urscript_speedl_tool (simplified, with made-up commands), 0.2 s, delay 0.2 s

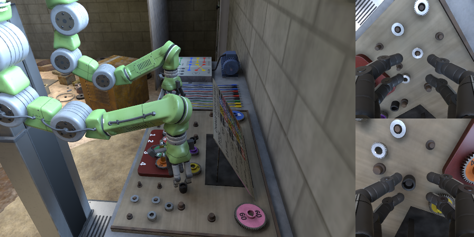R -18 584 582, 1 100 0, -31 0 95, 37, tips 18 -26 147, 18 26 146, -18 26 146, -18 -26 146. L -42 556 1016, 1 100 0, 73 0 68, 36, tips 19 26 146, 18 -26 147, -18 -26 146, -18 26 147. Base. Camera 656, -2 53 85, 100 4 0

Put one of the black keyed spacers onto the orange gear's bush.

right: speedl(in_tool([-0.013, -0.006, 0.008, -0.01, 0.02, 0.00]), a=5)
right: rq_move(180)
right: set_thumb([0.000, 0.000, 0.000])
right: set_index([0.000, 0.000, 0.000])
right: set_middle([0.000, 0.000, 0.000])
right: set_ring([0.000, 0.000, 0.000])
left: speedl(in_tool([-0.011, 0.009, 0.007, 0.01, 0.01, 0.00]), a=5)
left: rq_move(182)
left: set_thumb([0.000, 0.000, 0.000])
left: set_index([0.000, 0.000, 0.000])
left: set_middle([0.000, 0.000, 0.000])
left: set_ring([0.000, 0.000, 0.000])
set_base([0.028, 0.000, -0.01])
